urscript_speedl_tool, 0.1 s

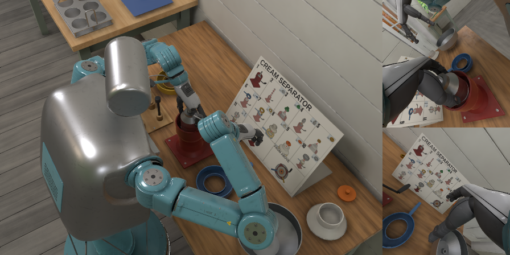R 136 1070 734, 0 100 0, 86 0 51, 96, tips 15 -12 123, 21 106 124, 4 106 125. L -15 1158 927, 3 100 -1, -70 3 71, 67, tips 17 -5 124, 21 -87 125, 4 -88 125. Base. Camera 1333, -1 80 61, 100 1 0

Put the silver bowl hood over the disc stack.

speedl(in_tool([0.000, 0.000, 0.000, 0.00, 0.00, 0.00]), a=5) # right
rq_move(0) # right
set_thumb([0.000, 0.000, 0.000]) # right
set_index([0.000, 0.000, 0.000]) # right
set_middle([0.000, 0.000, 0.000]) # right
speedl(in_tool([0.000, 0.000, 0.000, 0.00, 0.00, 0.00]), a=5) # left
rq_move(41) # left
set_thumb([-0.005, 0.022, 0.000]) # left
set_index([0.000, -0.027, 0.000]) # left
set_middle([0.000, -0.024, 0.000]) # left
set_base([0.000, 0.000, 0.00])
